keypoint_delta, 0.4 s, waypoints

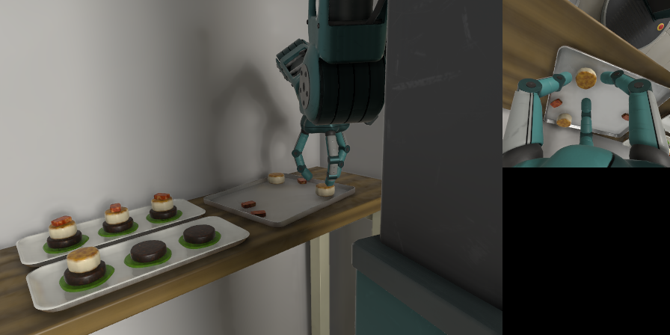R 145 206 746, 0 100 0, -81 0 -58, 52, tips 0 -34 153, 30 17 153, -30 17 153. Base. Camera 255, -1 24 97, 100 5 0

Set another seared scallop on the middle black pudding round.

R500526501504500503497500498t500500500i500500500m501500500 B500500500
